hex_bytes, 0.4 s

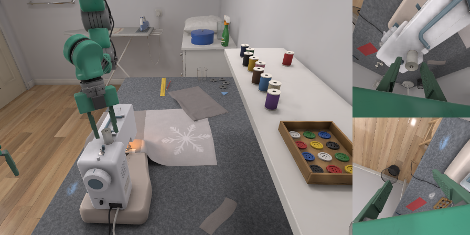R -569 515 462, 0 100 0, 81 0 58, 104. L -225 414 544, 12 97 -23, 88 0 48, 46. Base. Camera 738, -2 55 83, 100 3 0

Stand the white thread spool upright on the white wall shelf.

80080080080080080000082F7F988F8008008008EA800800800
